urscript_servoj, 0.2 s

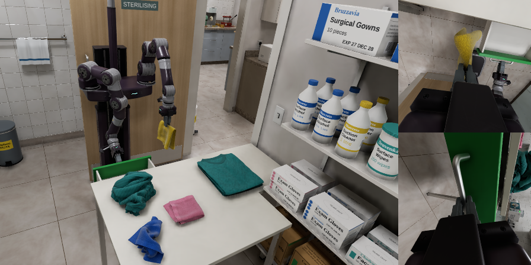R joints -39 93 57 53 35 -76 -76, 358 -105 714, 85 -2 -53, 53 0 85, 12. L joints -2 26 33 92 0 30 2, 449 174 1011, -1 0 -100, -1 -100 0, 8. Torso joints 835. Base. Camera 1813 -510 1815, -72 49 -48, 51 85 10
servoj([-0.6884, 1.6197, 0.9919, 0.9205, 0.6057, -1.3296, -1.3238]) # right
rq_move(223) # right
servoj([-0.0407, 0.4551, 0.5695, 1.5976, -0.0076, 0.5260, 0.0368]) # left
rq_move(233) # left
set_torso([0.835])
set_base([0.000, 0.000, 0.0000])

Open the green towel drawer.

servoj([-0.7188, 1.6154, 1.0084, 0.9327, 0.6159, -1.3366, -1.3001]) # right
rq_move(255) # right
servoj([-0.0401, 0.4520, 0.5710, 1.6009, -0.0065, 0.5233, 0.0373]) # left
rq_move(241) # left
